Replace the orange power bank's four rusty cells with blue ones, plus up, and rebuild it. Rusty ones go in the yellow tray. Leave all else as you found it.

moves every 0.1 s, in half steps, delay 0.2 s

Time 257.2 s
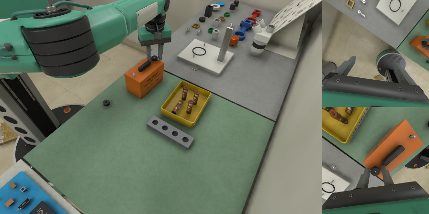C550 R498621411500600500402500479035e459549327 L493572481500600500481500402110e436548548

R499498497500500500500
hold
R498498499
hold
hold
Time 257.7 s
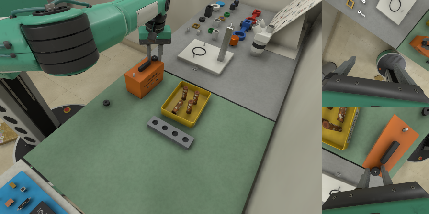C550 R498621411500600500401500489030e459549327 L493572481500600500481500402110e436548548

R495476496500496500500
R492456494500488500504
R485456489500478500500
R479464482500468500500
R473474473500454500500
R462484466502440501500
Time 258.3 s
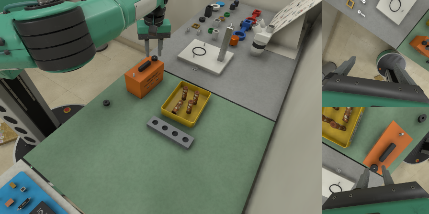C550 R496614410500600500402500480034e458545326 L493572481500600500481500402110e436548548

R452494460502420501500
R445506452500404500500
R440512448500400500500
R440514448502398501500
R442516449502398501500
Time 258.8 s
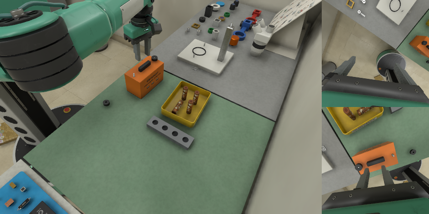C550 R487611402500600500428500431034e455545312 L493572481500600500481500402110e436548548

R442516449500400500500
R440514448499398502500e477514447
R440514448499398502500e475512448
R441520450502400501500e472518444
R445526452502406501500
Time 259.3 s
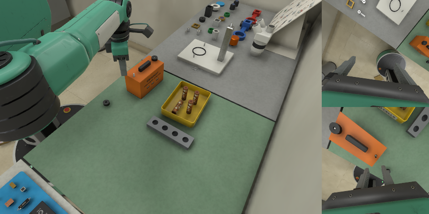C550 R470616386500600500526500403034e449550296 L493572481500600500481500402110e436548548

R455530459500420500500
R463536469500438500500
R473544477499456502500
R479550482499468502500
R485550489500480500500
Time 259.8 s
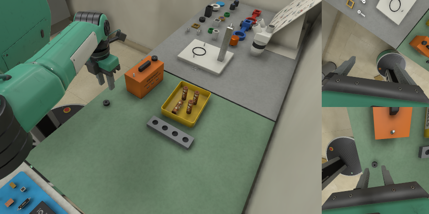C550 R457624374500600500588500453034e442556283 L493572481500600500481500402110e436548548

R492542494500490500500
R497524497
R498506499
hold
hold
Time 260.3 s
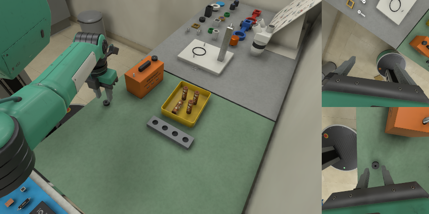C550 R454635372499600499595500469034e441564281 L493572481500600500481500402110e436548548

R498514499
R498532499
R498538499e504518502
R498532499e502516501
R498518499501500498500e501510503
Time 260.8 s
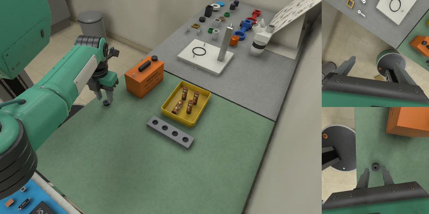C550 R454639372500600499595500468034e442566282 L493572481500600500481500402110e436548548

R496504498
hold
R496498498500500500480
R498498499
hold
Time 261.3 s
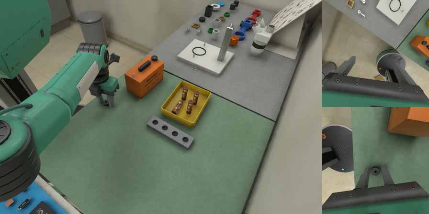C550 R454644372500600500595500468034e442568282 L493572481500600500481500402110e436548549

hold
hold
hold
R507484503500476500500
R516466509502448501500
R525448513502422501500
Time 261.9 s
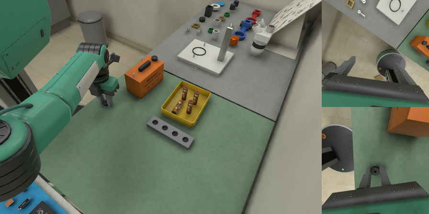C550 R454643372500600500596500471024e442568282 L493572481500600500481500402110e436548549

R532438516501404498500
R533432519501394498500
R535430520500392500500
R535430520500390500500e510464522
R535430520502390501500e509466524
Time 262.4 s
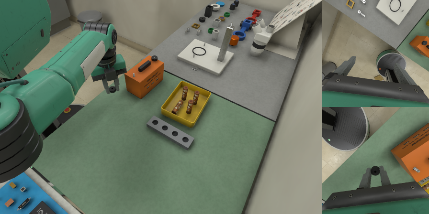C550 R462628377500600500586500552024e444559286 L493572481500600500481500402110e436548549

R533430519502390501500
R533432519500390500500
R533436519500392500500
R533440519500394500500
R529458515501408498500e510490522
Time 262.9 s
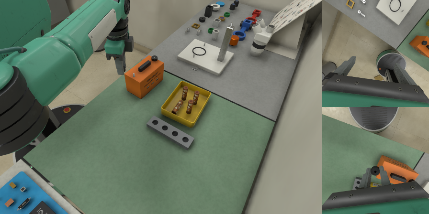C550 R472609382500600500498500600024e447551292 L493572481500600500481500402110e436548548

R523478512503426499500
R516500509500444500500
R511520505500458500500
R506534502501474498500
R502538501501488498500
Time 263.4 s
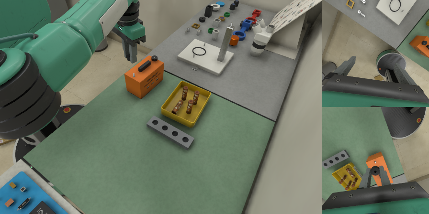C550 R479602386500600500432500573024e450550297 L493572481500600500481500402110e436548548

R498524499
R496508498500498500500
hold
hold
R498514499
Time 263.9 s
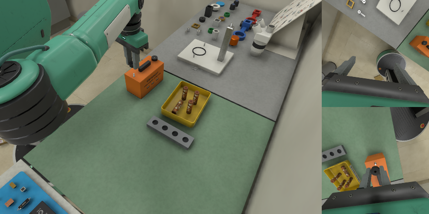C550 R480609387500600500425500566024e451555298 L493572481500600500481500402110e436548548

R498528499
R498532499
R498528499
R496522498
R496516498
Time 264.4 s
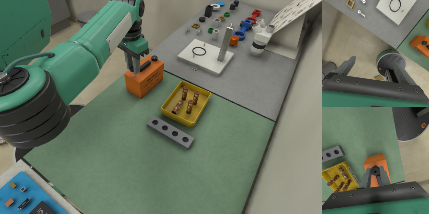C550 R480614387500600500425500567024e451557298 L493572481500600500481500402110e436548548

R498514499
R498514499
hold
R496500498
hold
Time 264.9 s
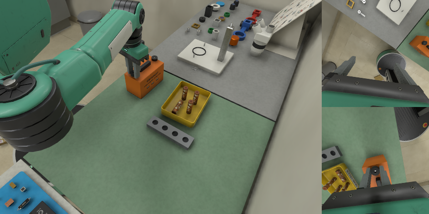C550 R480619387500600500425500567024e451560298 L493572481500600500481500402110e436548548

hold
R498500499500550500508e501496503
R498500499500600500500
R498500499500616500500
R498500499500616500500e501494503
R498500499500616500500
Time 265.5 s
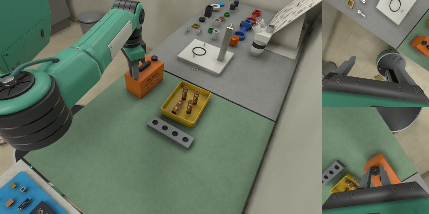C550 R480619387500600500455500589024e451559298 L493572481500600500481500402110e436548548

R498500499500616500500
R498500499498618499500
R498500499498616499500e500488504
R498500499500614500500
R498500499500616500500
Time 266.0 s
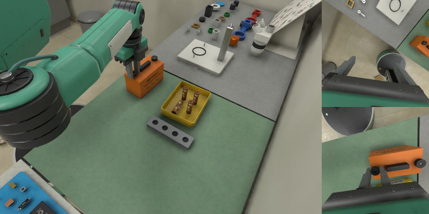C550 R480619387500600500568500573024e451558298 L493572481500600500481500402110e436548549

R498500499500618500500
R498500499498616499500
R498500499498618499500e500486504
R498500499500618500500
R498500499500616500500
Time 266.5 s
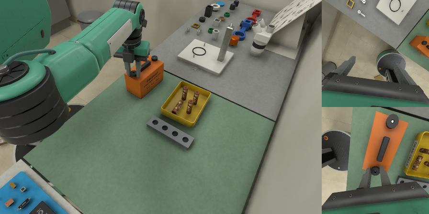C550 R480620387500600500596500471024e451555299 L493572481500600500481500402110e436548548

R498500499498616499500
R498500499498614499500
R499500497500616500500e500488504
R499500497500616500500
R498500499498616499500
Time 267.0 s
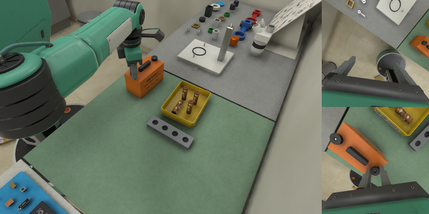C550 R480620387500600500517500401024e451552299 L493572481500600500481500402110e436548548

R498500499498616499500
R498500499498616499500
R498500499500616500500e499484506
R498500499500608500510
R498500499500568500506
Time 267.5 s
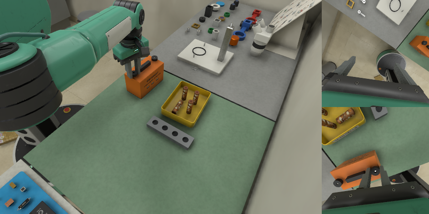C550 R480620387500600500426500433024e451548300 L493572481500600500481500402110e436548548

R498500499500524500500
hold
R497496497500490500500
R496496498500450500500
R498498499500406500500
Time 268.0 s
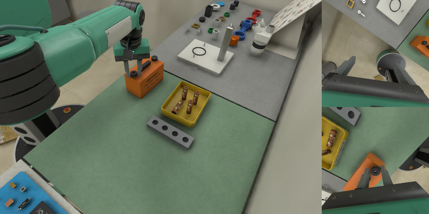C550 R480620387500600500402500478030e450546300 L493572481500600500481500402110e436548548

R498500499500386500500
R499498497500384500500e503514499
R498498499502386501500
R498498499502384501500
R499498497503384499500
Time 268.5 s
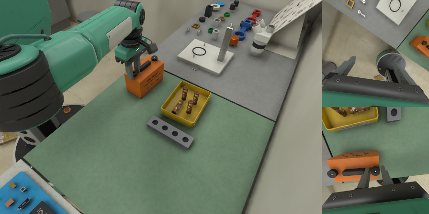C550 R480620387500600500458500409030e451549300 L493572481500600500481500402110e436548548

R499498497503382499500e501512498
R496500498500382500500
R496498498500384500500
R498498499502384501500
R498498499503384499500
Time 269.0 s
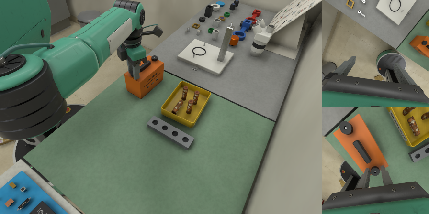C550 R480620387500600500563500423030e451553299 L493572481500600500481500402110e436548548

R498500499503384499500e500504500
R496498498500384500500
R498496499500384500500
R498498499502384501500
R499500497502382501500
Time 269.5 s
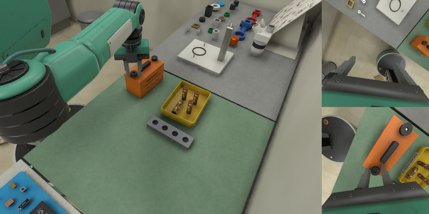C550 R480620387500600500598500522030e451555299 L493572481500600500481500402110e436548548

R497500497500384500500
R496498498500384500500
R497498501502384501500e501502503
R498498499502384501500
R499498497501384498500
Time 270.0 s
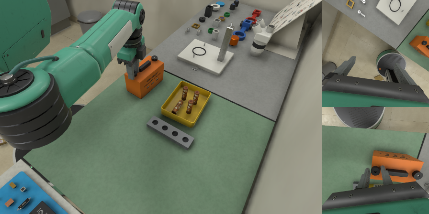C550 R480620387500600500524500597030e451559298 L493572481500600500481500402110e436548548

R498498499501386498500
R498498499500392500497
R498498499500432500500
R498498499500476500497
R496498498
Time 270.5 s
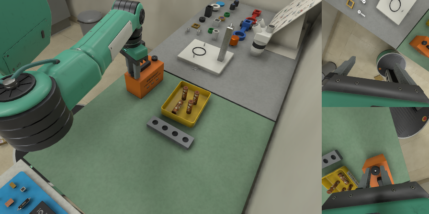C550 R480620387500600500428500570027e451560298 L493572481500600500481500402110e436549548

R497498497500502500497
hold
hold
hold
R496498498500550500500
R496498498500598500500e501492503
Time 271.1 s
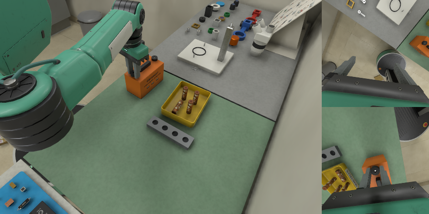C550 R480620387500600500425500567024e451560298 L493572481500600500481500402110e436549548

R496498498500614500500
R496498498500618500500
R496498498500616500500
R496498498500616500500e500488504
R496498498498618499500
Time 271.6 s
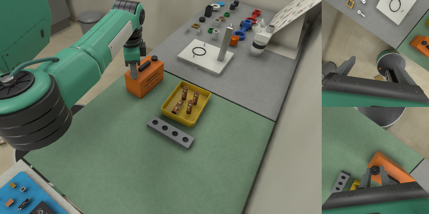C550 R480620387500600500497500600024e451559298 L493572481500600500481500402110e436548548

R498498499497616501500
R498498499500616500500
R498498499500616500500
R498498499500618500500
R498498499498616499500
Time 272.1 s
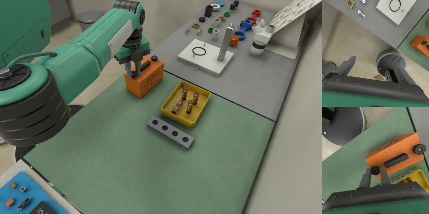C550 R480620387500600500588500547024e451556298 L493572481500600500481500402110e436548548

R500498500498616499500e501490503
R500498500500616500500
R500498500501618498500
R500498500499616497500e499488502
R500498500498616499500
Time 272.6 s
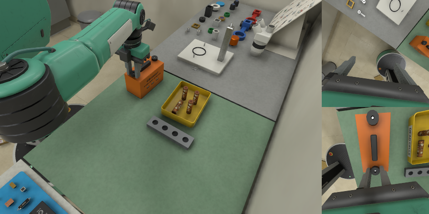C550 R480620387499600500581501441024e451554299 L493572481500600500481500402110e436548548

R500498500498618499500
R501498498498616499500e498482504
R501498498498616499500
R499498497498616499500
R499498497499618497500
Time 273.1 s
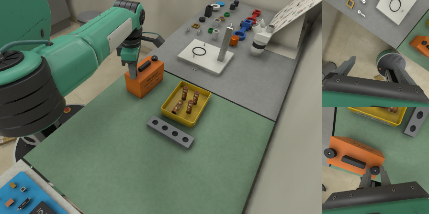C550 R480620387499600500483500401024e451551299 L493572481500600500481500402110e436548548

R499498497498616499500
R499498497498608499506
R499498497498566499500
R498498499500514500500
R498500499500454500500
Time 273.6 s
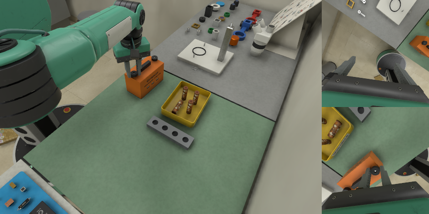C550 R480620387500600500405500470030e450547300 L493572481500600500481500402110e436548548

R496500498500406500500e503512499
R496498498502386501500
R498496499502384501500
R498498499503384499500
R498500499501384498500e502510501
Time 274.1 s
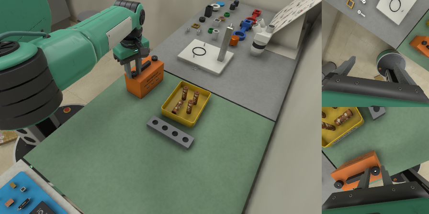C550 R480620387500600500423500436030e451549300 L493572481500600500481500402110e436548548

R499498497500384500500
R496498498500384500500
R496498498502386501500
R498500499502384501500
R499498497503384499500e501512498
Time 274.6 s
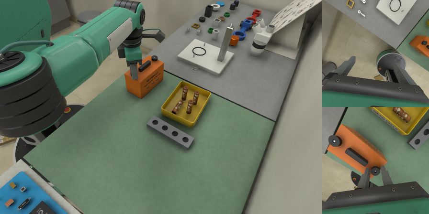C550 R480620387500600500534500406030e451552299 L493572481500600500481500402110e436548548

R498498499503382499500
R498498499500384500500
R498500499500384500500
R498498499502384501500e500504500
R497498497502384501500
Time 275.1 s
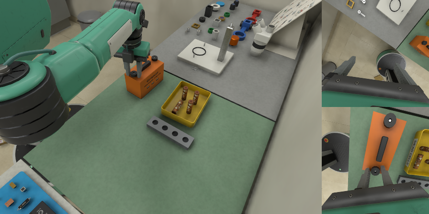C550 R480620387500600500599500489030e451556299 L493572481500600500481500402110e436548548

R497498497500384500500
R498498499500384500500
R497498501502384501500
R498498499502382501500
R497500497503384499500e500502500
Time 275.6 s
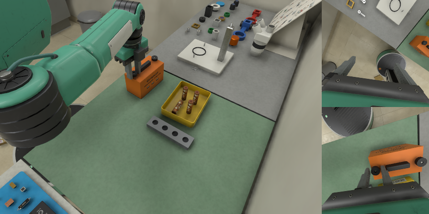C550 R480620387500600500563500578030e451558298 L493572481500600500481500402110e436549548

R497500497501386498500
R498498499500386500500
R497498501500392500497
R498498499500432500500
R499498497500476500500
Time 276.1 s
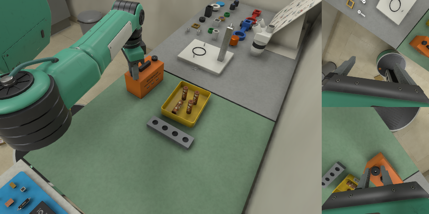C550 R480620387500600500449500586030e451560298 L493572481500600500481500402110e436548548

R498498499500496500497
hold
R496498498500502500497
hold
hold
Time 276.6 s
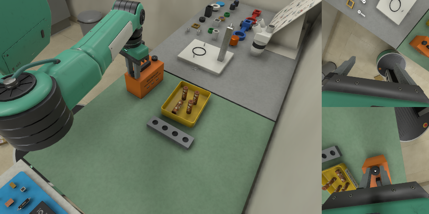C550 R480620387500600500425500566025e451560298 L493572481500600500481500402110e436548548

hold
hold
R498498499500548500500
R498498499500598500500
R496498498500614500500
R496498498500616500500e500492500
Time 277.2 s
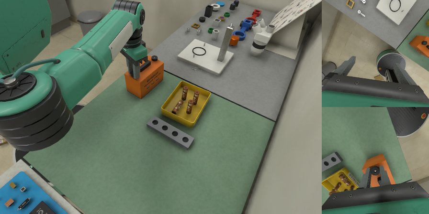C550 R480620387500600500445500584024e451560298 L493572481500600500481500402110e436548548

R496498498498616499500
R496498498498616499500
R498498499500616500500
R498498499500616500500e500490504
R498498499500618500500
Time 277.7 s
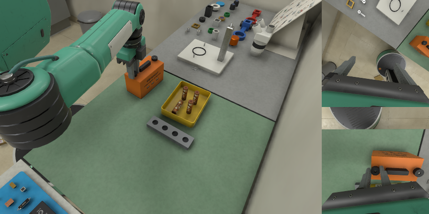C550 R480620387500600500550500587024e451558298 L493572481500600500481500402110e436548549

R498498499498616499500
R498498499498618499500
R498498499500616500500
R498498499500616500500
R498498499500616500500e500486504
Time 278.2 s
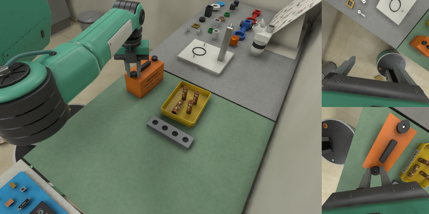C550 R480620387500600500600500504024e451556299 L493572481500600500481500402110e436548548

R498498499500616500500
R498498499498616499500
R498498499498616499500
R498498499498616499500
R498498499500616500500
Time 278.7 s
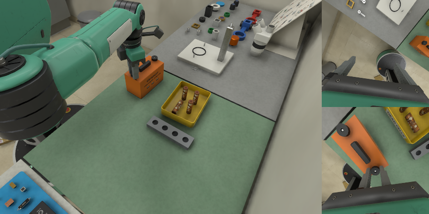C550 R480620387500600500548500412024e451553299 L493572481500600500481500402110e436548548

R498498499498616499500e500486504
R498498499498616499500
R498498499498616499500
R498498499498616499500e499484506
R498498499500608500506
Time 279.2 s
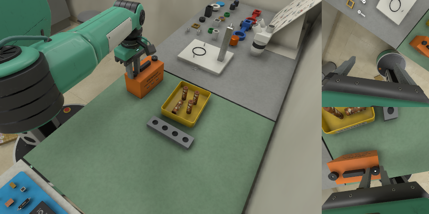C550 R480620387500600500433500425024e451550299 L493572481500600500481500402110e436548548

R498498499500566500500
R499498497500514500500
R497500497500454500500
R497500497500406500500
R498498499500386500500
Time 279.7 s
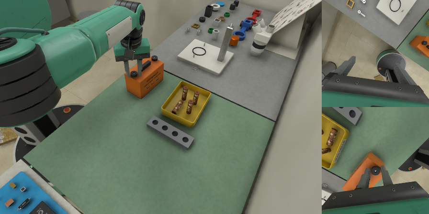C550 R480620387500600500404500472030e450547300 L493572481500600500481500402110e436548548

R498498499503384499500e502510501
R498498499503384499500
R496498498500384500500
R496498498500384500500
R498498499503384499500
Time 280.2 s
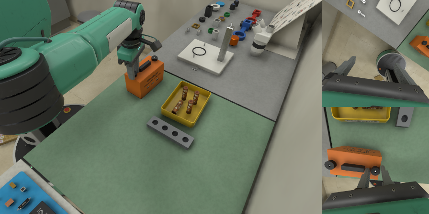C550 R480620387500600500479500402030e451550299 L493572481500600500481500402110e436548548

R498500499502384501500
R499500497500384500500
R499498497501382498500e501508498
R496498498502384501500
R496498498502384501500
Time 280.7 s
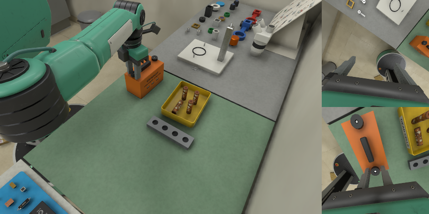C550 R480620387500600500578500438030e451555299 L493572481500600500481500402110e436548548

R498498499502384501500
R498498499500384500500
R498498499501386498500e501504503
R498498499502384501500
R499498497502384501500
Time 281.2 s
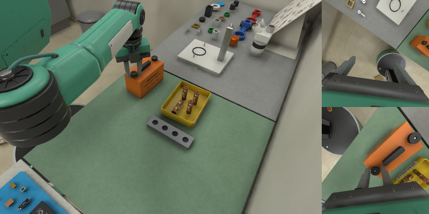C550 R480620387500600500590500543030e451557298 L493572481500600500481500402110e436548548

R498500499502384501500
R496500498500384500500
R496498498501384498500e501500503
R498498499502382501500
R498498499500384500500
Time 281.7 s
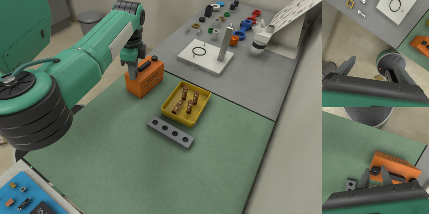C550 R480620387500600500502500600030e451560298 L493572481500600500481500402110e436548548

R498498499500392500497
R496498498500432500500
hold
R499498497500498500497
hold
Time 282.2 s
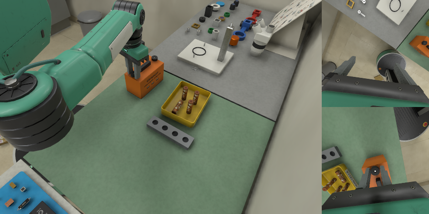C550 R480620387500600500425500567027e452560298 L493572481500600500481500402110e436548548

R498498499500500500497
hold
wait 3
R498498499501550498500
R498498499501600498500
R498498499500614500500e500494500
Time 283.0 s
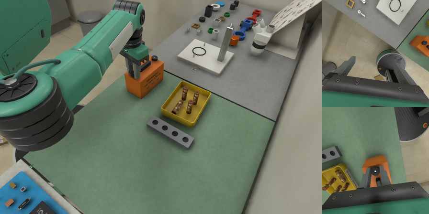C550 R480620387500600500429500570024e452560298 L493572481500600500481500402110e436548548

R498498499500616500500
R498498499498618499500
R498498499498616499500e501494503
R498498499500616500500
R498498499500616500500e499488502
